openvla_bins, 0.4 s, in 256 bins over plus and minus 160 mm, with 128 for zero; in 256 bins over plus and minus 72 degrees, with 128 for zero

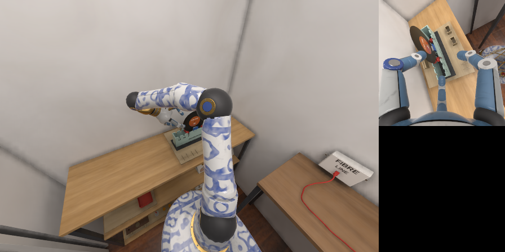R -55 -26 686, 63 29 72, -28 95 -14, 70, tips 0 -43 146, 37 21 147, -37 21 147. Base. Camera 1533, 0 -73 -68

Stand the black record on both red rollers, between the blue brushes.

done
